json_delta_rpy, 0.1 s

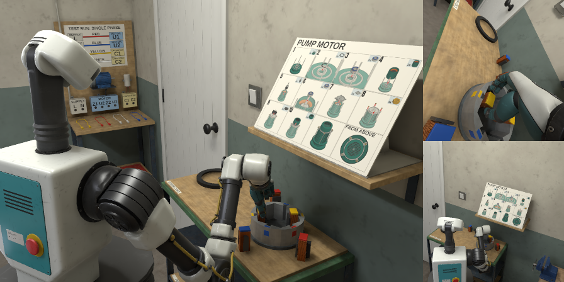R 534 -282 101, 10 -19 -98, 90 43 1, 44, tips 14 17 124, 24 76 126, 6 76 126, -10 41 63, -21 39 57. Base. Camera -445 -608 693, 84 43 -33, 45 -89 -1

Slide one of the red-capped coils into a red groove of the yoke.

{"arm": {"position": {"x": 7.0, "y": -0.1, "z": 7.1}, "rotation": {"roll": 0.9, "pitch": -0.5, "yaw": -4.5}, "grip": 0.51}}
